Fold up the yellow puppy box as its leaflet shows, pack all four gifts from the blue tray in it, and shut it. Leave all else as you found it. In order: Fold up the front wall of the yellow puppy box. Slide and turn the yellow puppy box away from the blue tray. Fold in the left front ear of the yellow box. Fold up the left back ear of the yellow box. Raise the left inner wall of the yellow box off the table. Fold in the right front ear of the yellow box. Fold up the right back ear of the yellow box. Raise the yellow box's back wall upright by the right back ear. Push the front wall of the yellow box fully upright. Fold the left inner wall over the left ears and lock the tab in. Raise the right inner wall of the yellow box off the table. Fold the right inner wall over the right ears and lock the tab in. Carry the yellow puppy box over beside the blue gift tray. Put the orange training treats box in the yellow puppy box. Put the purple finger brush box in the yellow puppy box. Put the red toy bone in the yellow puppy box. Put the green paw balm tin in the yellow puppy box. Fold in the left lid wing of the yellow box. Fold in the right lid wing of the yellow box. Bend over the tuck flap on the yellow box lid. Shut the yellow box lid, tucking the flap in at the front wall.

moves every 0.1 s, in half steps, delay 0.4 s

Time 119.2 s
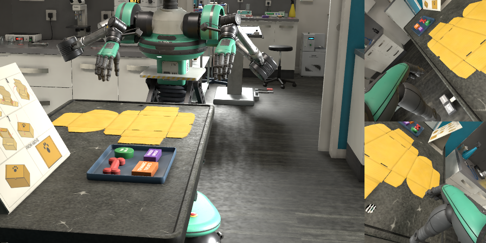C514 R430592792500600501475501403096t515488623i521606624m504606625r487607622l472604602e373573866 L536582760499600500526500597096t515512623i521394624m504394625r487393622l472396602e589584832

hold
B501503497
B505512488
B511525476
B517538464
B521548455
B525555447
B528560441
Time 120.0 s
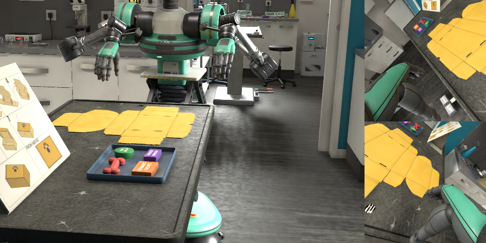C514 R429591792500600500472500404096t515488623i521606624m504606625r487607622l472604602e376573866 L534581757500600500529501596096t515512623i521394624m504394625r488393622l472396602e590584827

B529562439
L498500498 B528561440
B526557445
B523550451
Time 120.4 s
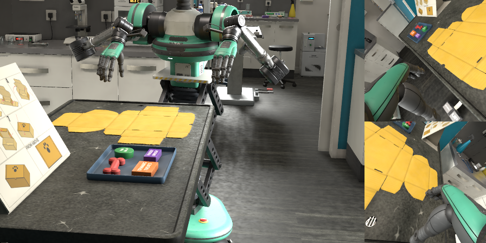C514 R434591785500600501459500409096t515488623i521606624m504606625r487607622l472604602e391573867 L533581736499600500542500591096t515512623i521394624m504394625r487393622l472396602e598584798

B519541459
B513530470
B507518483
hold
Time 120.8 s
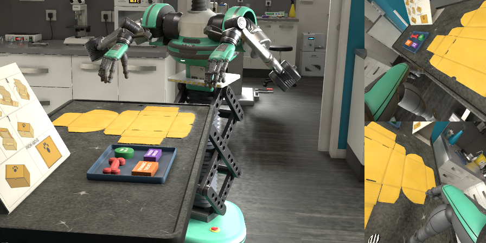C514 R437592778500600501445501416096t515488623i521606624m504606625r487607622l472604602e407573866 L528582714499600501555500583096t515512623i521394624m504394625r487393622l472396602e601584766

hold
hold
hold
hold
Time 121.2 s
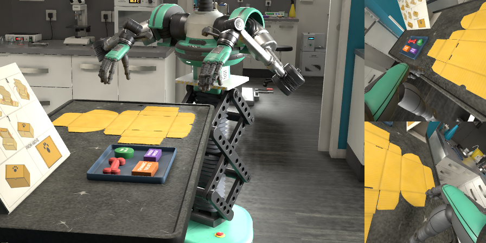C514 R438592775500600501440501420096t515488623i521606624m504606625r487607622l472604602e413573865 L524582706499600501560500580096t515512623i521394624m504394625r487393622l472396602e600584754

hold
hold
hold
hold
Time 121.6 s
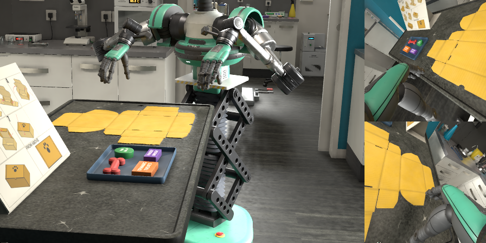C514 R437592776500600501440501420096t515488623i521606624m504606625r487607622l472604602e413573866 L524581707499600500560500580096t515512623i521394624m504394625r487393622l472396602e600584754

hold
hold
Li499500500m500505500r500501500
Li497500500m500529496r500518501l500505503
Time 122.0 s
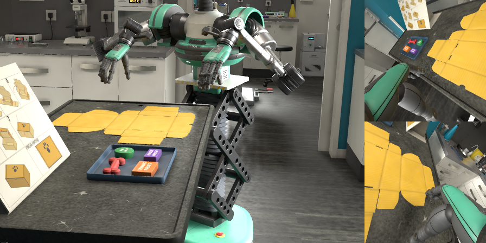C514 R438592776500600501440501420096t515488623i521606624m504606625r487607622l472604602e413573866 L524581707499600500560500580096t515512623i521394624m504394625r487393622l472396602e600584754

Li496500500m501553477r500547490l503533506
Li496500500m502551460r502561461l507560489
Li497500500m502529457r503542450l507555459
Lm501509473r502516460l502527455
Lm500501490l500503473
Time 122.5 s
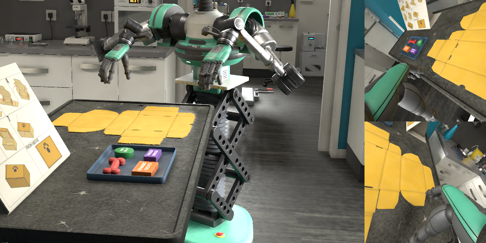C514 R438592776500600501440501420096t515488623i521606624m504606625r487607622l472604602e413573866 L524582707499600500560500580092t515512623i519394624m504415623r487406623l472400605e600584754

Lm500500497l500500493
R502500498 L498500500t500498501i500502501r500500497l501500496
R517506472500494500500 L490512499498510502500t500493501i500507501
R536514443500488500500 L478528499496520502500t500488501i500512501
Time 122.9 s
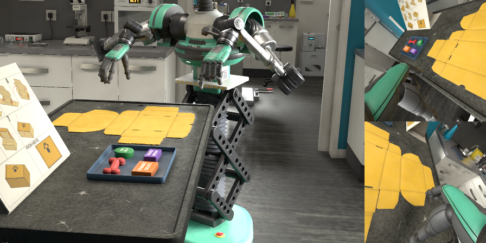C514 R438592776500600501440501420096t515488623i521606624m504606625r487607622l472604602e413573866 L524582707499600500560500580072t515512623i515396624m506456576r490460570l478462566e600584754

R549520424500484500500 L470540498496526504500t500487501i500513497
R553522419500484500500 L468542498496526504500i500511491
R551522419500484500500 L468538498496526504500i500512484
R549520422500484498500 L468538500496526504500t500499497i501509486
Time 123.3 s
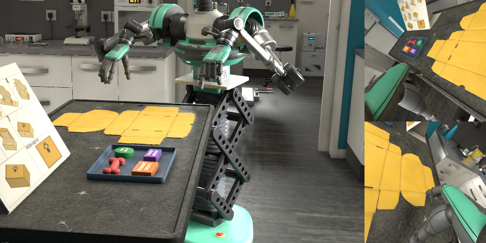C514 R440592773500600501442501418096t515488623i521606624m504606625r487607622l472604602e414574860 L523583707498600500563501578065t515509624i515402626m506456575r490460566l479461560e600586755

R549520422500484498500 L468538500496526504500t500495493i500503493
R551520419500484500500 L468538500496526504500t500489485i500501498
R551520419498486500500e537494435 L470538498496526504500t500489484
R551520421498486498500 L470540498497526506500t501491497i501506498m500501499l500500499
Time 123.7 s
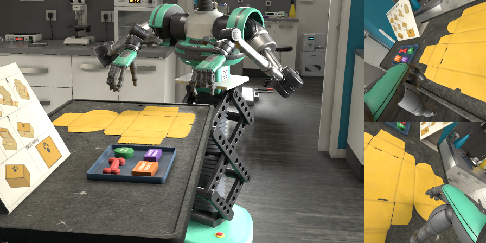C514 R449596759500600502451501413096t515488623i521606624m504606625r487607622l472604602e419577849 L517590706496600498575504567045t515497625i515418616m506456575r490460566l479461560e600588757

R549520422498484498500 L468540500497526506500t499505505i500500499l500499500
R549522422500484498500 L470540500496526504500t500500497l501500500
R539538439498488500500 L480550498496518502500t500495496i501504499m500500499r500500499l500500499
R526554461498492500500 L492562499t499501497i500499500m500500501r500499500l500501500
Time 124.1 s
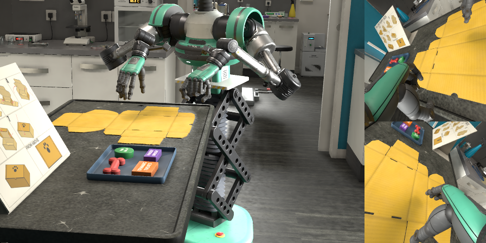C514 R460601741500600502461502408096t515488623i521606624m504606625r487607622l472604602e428576832 L510599706492600497586508550030t516484609i516423608m506456575r490460566l479461560e597592758

R512546482 L498548502t499502500i500500501
R503520494 Lt500501497i499497501r500500501l500500501
L500500502
hold
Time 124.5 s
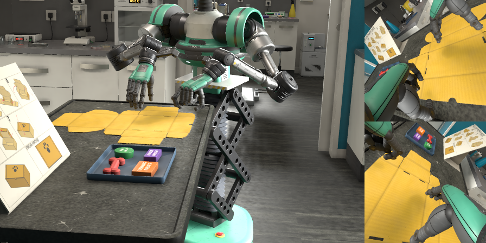C514 R468606728501600503470503405096t515488623i521606624m504606625r487607622l472604602e435576824 L505606705489599496592511537028t516483610i516424607m506457574r490460566l479461559e596593759

hold
R498516500 L498514500
R496534500 L496530502
R496544500 L498544504
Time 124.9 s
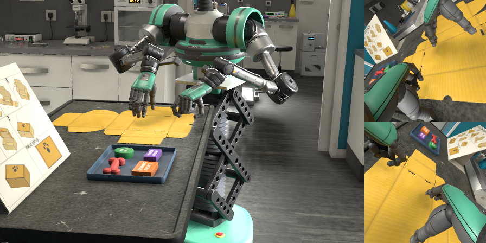C514 R470612726500600502472502404096t515488623i521606624m504606625r487607622l472604602e437578823 L504612706489599496592512536029t516484608i516423608m506457575r490460566l478461560e596595761

R498538500 L500542502
R500522500 L500526500
L500510500
R500514500
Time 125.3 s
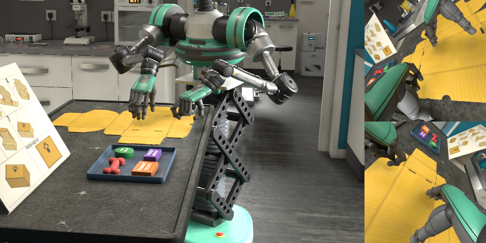C514 R469615726500600502471502404096t515488623i521606624m504606625r487607622l472604602e437579824 L504615706489599496592512537028t516483607i516423608m506457575r490460566l478461560e596596762

L500502498
hold
L500504498t501501500
Rm501501502 L500510498
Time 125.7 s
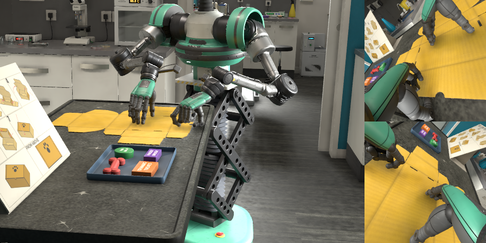C514 R469618726500600500471500404096t515488623i521606624m503606624r487607622l472604602e438581825 L504620706489599495592512537028t515483607i516423608m506457575r490460566l478461560e597597764

Rm502501502 L500512498
hold
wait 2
R500522498m502500501 L496510496t502501500
R500530498 L490508497
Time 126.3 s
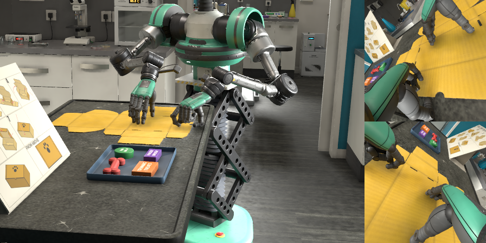C514 R469618726499600499471499404096t515488623i521606624m503607625r487607622l472604602e438581825 L504621706489599495592512537028t515483607i516423608m506457575r490460566l478461560e597597764

L482506498
R498530500 L474506499t502501500
L478506499
Rm503501501 L484506500
L488502499t503497499
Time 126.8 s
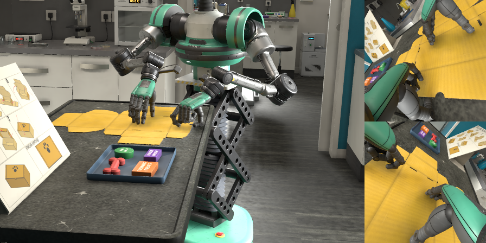C514 R469618726499600498471498404096t515488623i521606624m503606625r487607622l472604602e438581825 L504621706490599495592511537029t516484607i516423608m506457575r490460566l478461560e596597763

L488496497
Rt501501500 L488488497499498506500t504496499
Rm504502502 L488482499497498510500t504495498
L486480500497500510500t504494497
